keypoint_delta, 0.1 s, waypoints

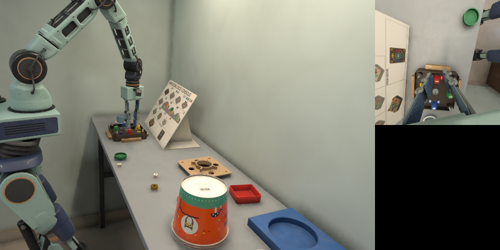R -241 444 1353, 0 100 0, -71 0 -71, 31. Base. Camera 543, 2 31 95, 100 -7 0

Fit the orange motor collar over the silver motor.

R500501499500499501500500501 B493467500
